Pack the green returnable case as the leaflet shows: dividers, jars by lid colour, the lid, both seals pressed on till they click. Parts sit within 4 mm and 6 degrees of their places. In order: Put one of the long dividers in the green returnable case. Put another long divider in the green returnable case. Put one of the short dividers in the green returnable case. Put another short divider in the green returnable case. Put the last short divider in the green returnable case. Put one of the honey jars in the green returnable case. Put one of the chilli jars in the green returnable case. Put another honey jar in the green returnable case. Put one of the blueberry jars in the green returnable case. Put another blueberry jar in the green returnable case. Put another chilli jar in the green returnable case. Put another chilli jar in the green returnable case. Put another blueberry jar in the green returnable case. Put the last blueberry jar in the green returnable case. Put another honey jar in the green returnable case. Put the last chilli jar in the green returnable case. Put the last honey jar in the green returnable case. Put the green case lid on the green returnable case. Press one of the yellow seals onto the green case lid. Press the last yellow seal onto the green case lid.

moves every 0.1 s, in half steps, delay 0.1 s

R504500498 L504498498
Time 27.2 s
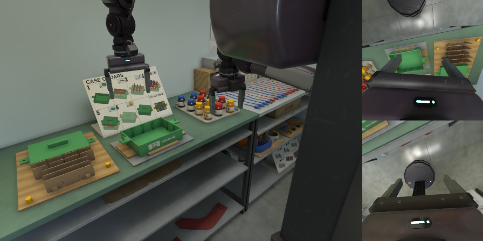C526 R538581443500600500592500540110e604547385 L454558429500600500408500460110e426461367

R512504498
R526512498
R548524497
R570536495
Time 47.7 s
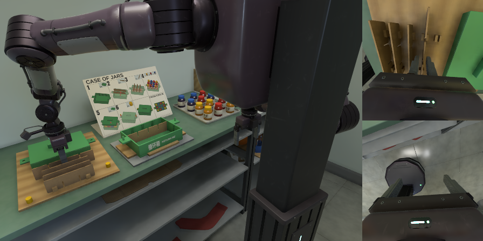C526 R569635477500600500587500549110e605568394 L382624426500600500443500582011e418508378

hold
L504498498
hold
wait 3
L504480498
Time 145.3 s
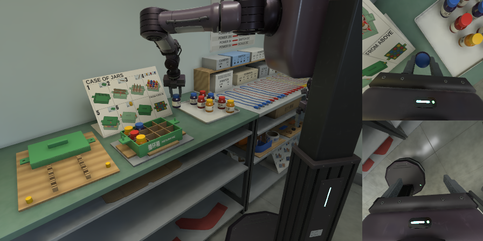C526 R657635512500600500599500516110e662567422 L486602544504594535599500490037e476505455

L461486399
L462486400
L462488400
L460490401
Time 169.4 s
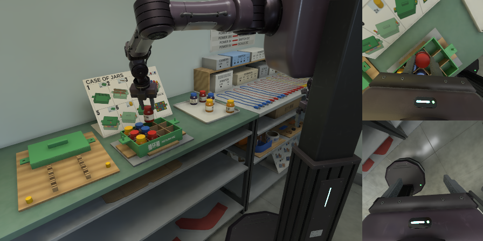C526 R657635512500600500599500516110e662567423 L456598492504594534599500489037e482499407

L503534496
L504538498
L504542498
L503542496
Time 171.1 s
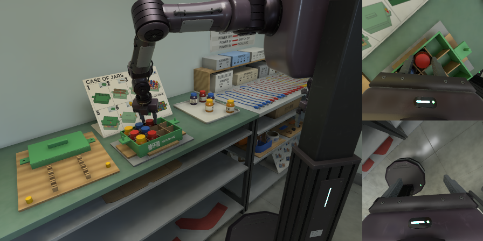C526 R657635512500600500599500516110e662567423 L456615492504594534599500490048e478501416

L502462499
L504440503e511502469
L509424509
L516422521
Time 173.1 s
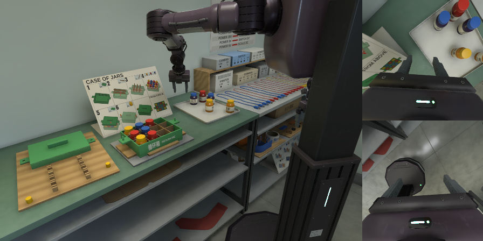C526 R657635512500600500599500516110e662567423 L495601561504594534599500490055e479507467

L551518584
L551518584
L550516582
L545514573
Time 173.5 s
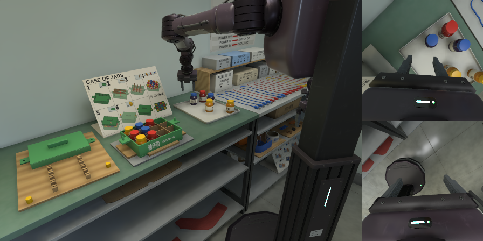C526 R657635512500600500599500516110e662567422 L506605581504594534600500490055e491511486

L538512559
L524506537
L513500520
L505498506
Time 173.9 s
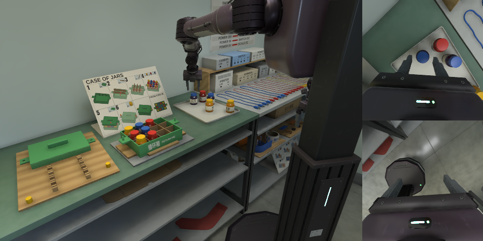C526 R657635512500600500599500516110e663567422 L513608593503594534599500490055e504515499

L502498499
hold
hold
L502514499
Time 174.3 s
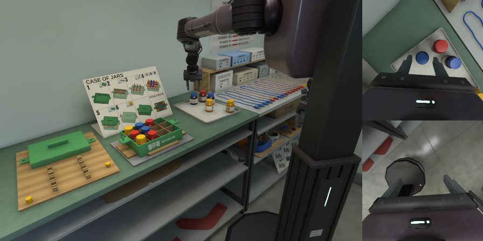C526 R657635512500600500599500516110e662567422 L513608593503594534600500490055e505515500

L502530499
L501536497
L498534496500500500460
L501522497502502499460
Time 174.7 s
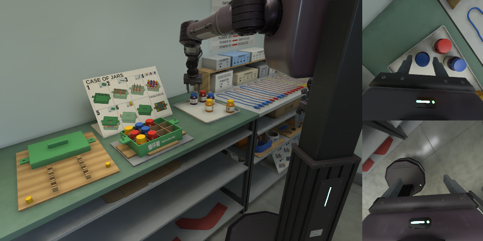C526 R657635512500600500599500516110e662567422 L513615593503594534599500490055e508518501

L502510495500500500460
L501502497
L501498497500500500460
hold
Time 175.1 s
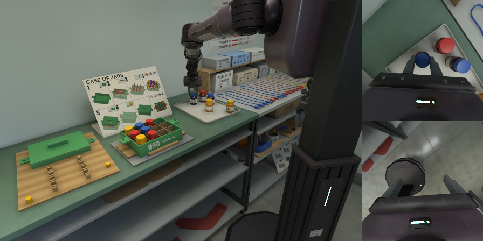C526 R657635512500600500599500516110e662567422 L513617593504594534599500490037e510520501

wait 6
L500498496
hold
hold
hold
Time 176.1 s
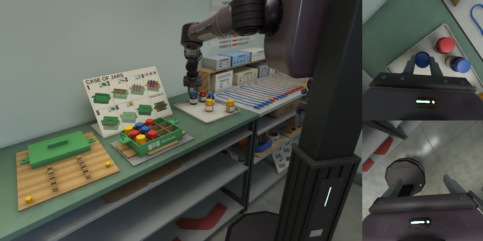C526 R657635512500600500599500516110e662567422 L513617593504594534599500490037e509520501

L503478496
L500460491
L486454464
L473462431
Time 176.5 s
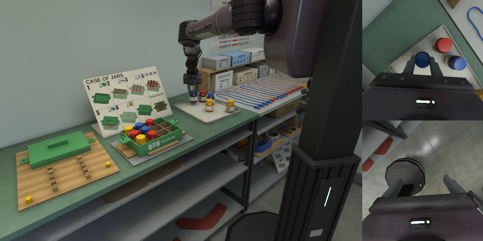C526 R657635512500600500599500516110e662567422 L512612592504594534599500490037e506518500

L465470415e423472430
L463482407e433476427
L462486405
L464486404
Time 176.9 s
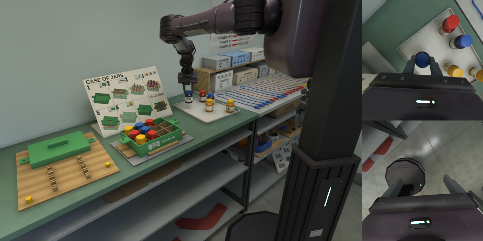C526 R657635512500600500599500516110e662567422 L504607573504594534599500490037e489511484

L464486406
L463486407
L462486405
L464486404
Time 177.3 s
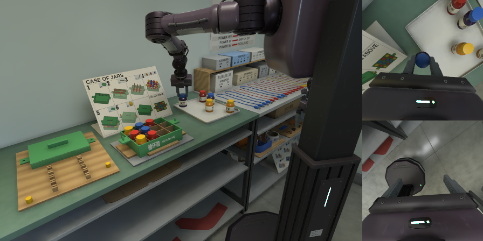C526 R657635512500600500599500516110e662567422 L495604552504594534599500490037e478508464

L464486404
L463486407
L463486407
L463486407
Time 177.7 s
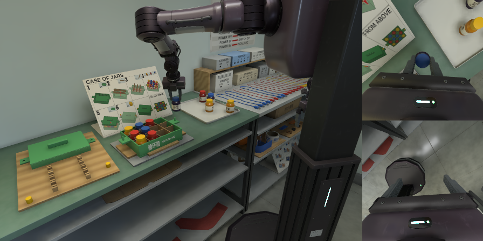C526 R657635512500600500599500516110e662567423 L486602531504594534599500490037e474505443

L462486405
L462484405
L464484406e521486410
L464486406e529488413
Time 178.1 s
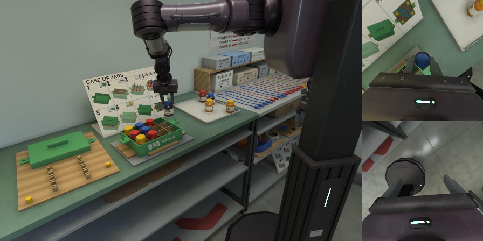C526 R657635512500600500599500516110e662567423 L477599510504594534599500490037e476500422

L463486407e534488422
L463486407
L468488417
L474490432
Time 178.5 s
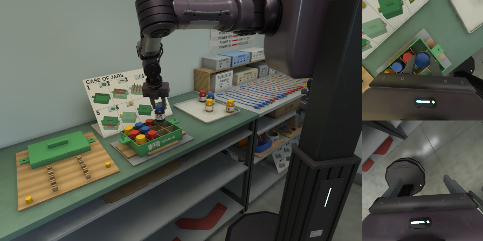C526 R657635512500600500599500516110e662567423 L468596490504594534599499490037e484497403

L481492456501500502500
L492494475
L499496489
hold
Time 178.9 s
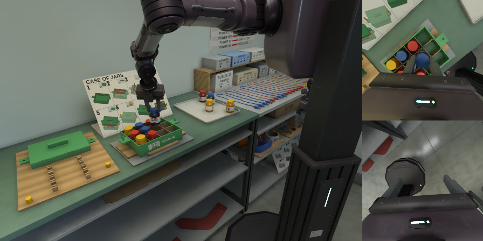C526 R657635512500600500599500516110e662567423 L465595481504594535599500490037e489494396

hold
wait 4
L504510500
L505522502
L503528501
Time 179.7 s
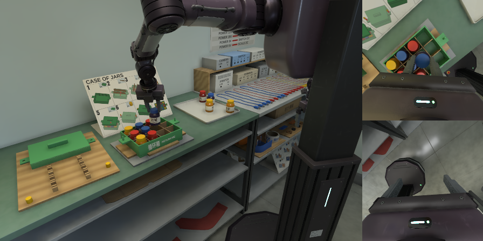C526 R657635512500600500599500516110e662567423 L465596481504594534599500490037e488494397

L502528499
L504534498e490510514
L503538496e489512517
L501540497e487510523
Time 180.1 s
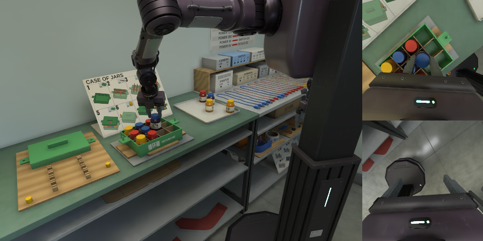C526 R657635512500600500599500516110e662567423 L465604482504594534599500490037e486496400

L502542499e487514523
L502532499
L504518498
L503508496
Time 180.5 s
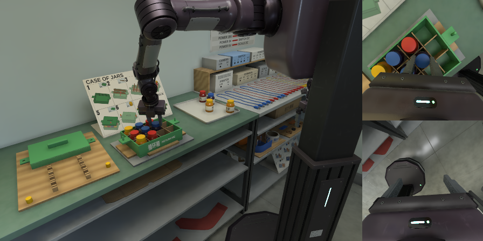C526 R657635512500600500599500516110e662568423 L465613482504594535599500490037e483498404

hold
hold
hold
L504498498498500501512
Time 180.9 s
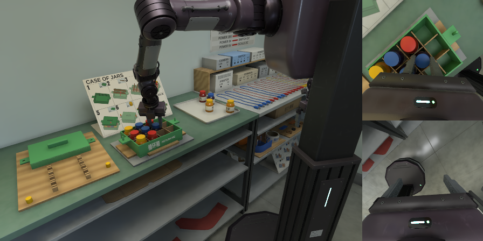C526 R657635512500600500599500516110e662568423 L465614482504594535599500490037e483498405

hold
L504498498500500500500
hold
hold
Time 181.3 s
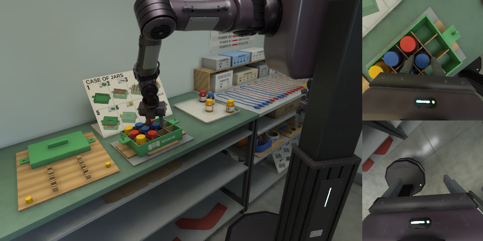C526 R657635512500600500599500516110e662568423 L465615482504594534599500490049e483498405

hold
L502488499
L502470499
L503448501
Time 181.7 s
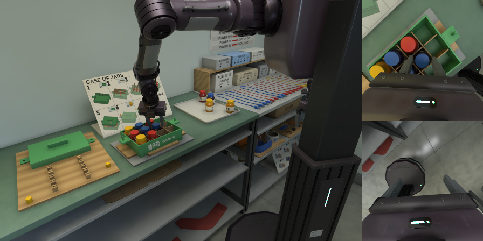C526 R657635512500600500599500516110e662568423 L465613482504594534599500490049e483498405

L507430505
L515422515e517496476
L523424526
L532436544500500500506
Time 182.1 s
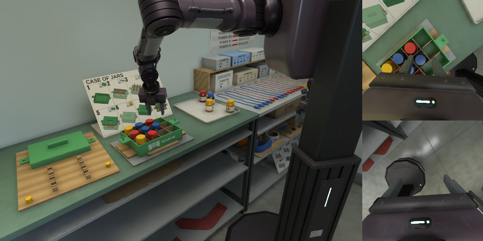C526 R657635512500600500599500516110e662568423 L467598484503594534599500490049e487496399

L544452563
L554472578
L560492584
L561504583
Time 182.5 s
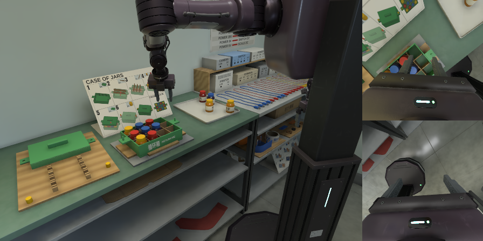C526 R657635512500600500599500516110e662568423 L477589499503594534599500490055e484497404

L561512583
L560516581
L560516581
L560516581
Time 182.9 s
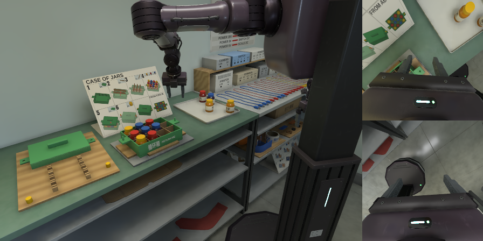C526 R657635512500600500599500516110e662568423 L490592518503594534599500490055e476501423

L560516581e491516604
L560516581e500512604
L560514584e507510605
L560518581e518518603
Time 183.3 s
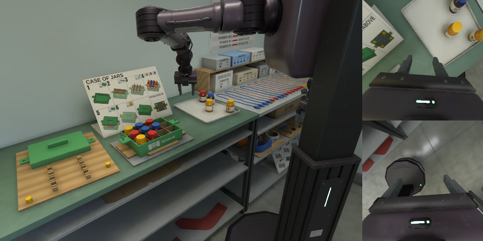C526 R657635512500600500599500516110e662567423 L504597537503594534599500490055e474505446

L560514581e524518598
L561516579
L560516581
L561516583
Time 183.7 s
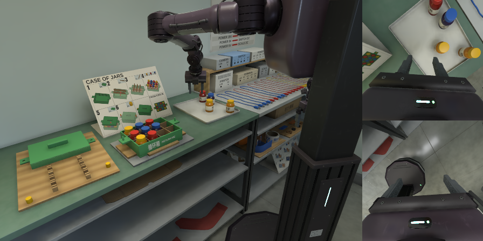C526 R657635512500600500599500516110e662567423 L517601556503594534599500490055e480508468

L560516581
L560516581
L560516581
L555514575
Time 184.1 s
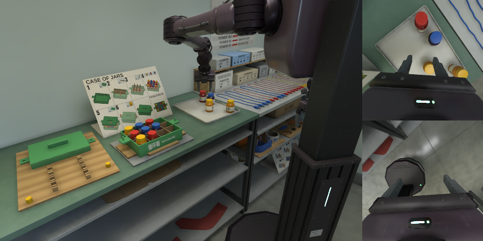C526 R657635512500600500599500516110e663567422 L530605574503594534599500490055e492513487

L548510565
L536508547
L521504527
L510500511
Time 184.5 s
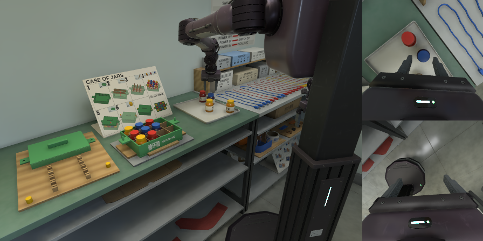C526 R657635512500600500599500516110e663567422 L540608588503594534599500490055e506516500

L503498501
hold
hold
hold
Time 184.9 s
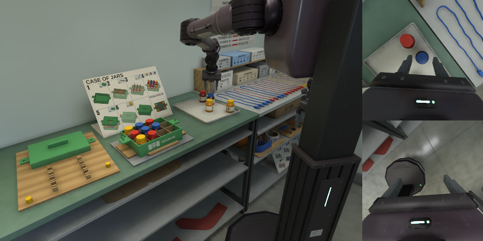C526 R657635512500600500599500516110e662567422 L540608589503594534599500490055e508516501

hold
hold
L498498496
hold
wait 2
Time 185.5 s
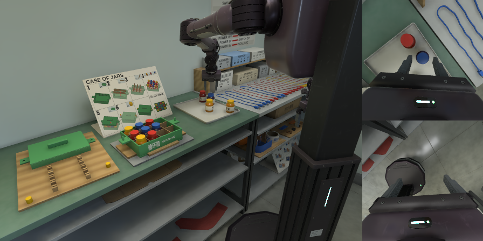C526 R657635512500600500599500516110e662567422 L540608588503594534599500490055e508516501

L502514499
L502528499
L499536498
L500534500502500499460
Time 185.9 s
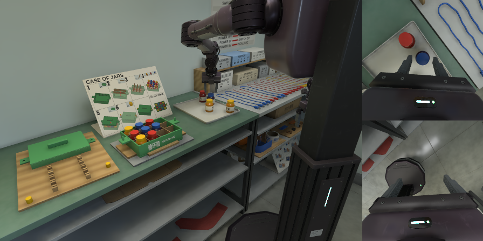C526 R657635512500600500599500516110e662567422 L540612589503594534599500490055e509518501

L501526497500500500460
L501510497500500500460
hold
L501498497500500500460
